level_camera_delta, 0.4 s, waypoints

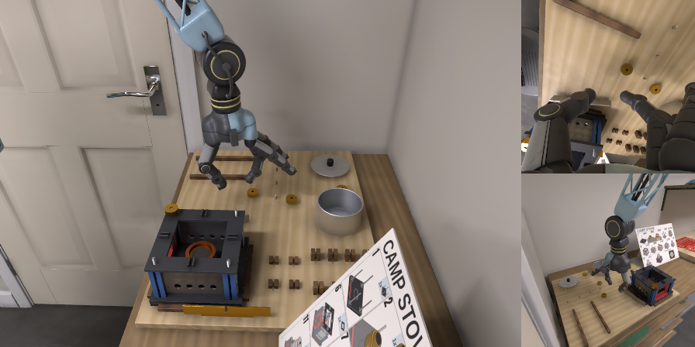R -69 530 728, 4 100 -1, 97 -4 24, 42, tips 0 -34 176, 30 125 157, 0 31 178, -30 124 157. Base. Camera 634, -1 58 81, 100 2 0

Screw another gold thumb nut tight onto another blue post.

R539525542501450501501t500500500i500500500m500500500r500500500 B500500500
